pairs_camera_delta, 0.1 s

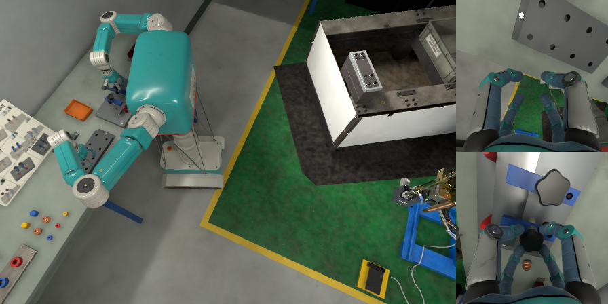R -605 -358 1469, 2 39 92, -63 -71 32, 35, tips 0 -25 122, 24 0 123, 0 24 122, -24 0 122. L -657 36 1256, 1 39 92, -69 -66 29, 41, tips 0 27 123, 27 0 123, 0 -27 123, -27 0 123. Base. Camera 1298, -1 -40 -92

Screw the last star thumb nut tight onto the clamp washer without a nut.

R: position x=+0 y=+0 z=+0 rotation rx=-0.8 ry=-11.1 rz=-26.2 grip=+10 thumb thumb_x=+0 thumb_y=-4 thumb_z=+1 index index_x=+5 index_y=+0 index_z=+0 middle middle_x=+0 middle_y=+6 middle_z=+1 ring ring_x=-5 ring_y=+0 ring_z=+1 | L: position x=+0 y=+0 z=+0 grip=-1 thumb thumb_x=+0 thumb_y=+0 thumb_z=+0 index index_x=+0 index_y=+0 index_z=+0 middle middle_x=+0 middle_y=+1 middle_z=+0 ring ring_x=+1 ring_y=+0 ring_z=+0 | base forward=+0 left=+0 turn_left=+0.0
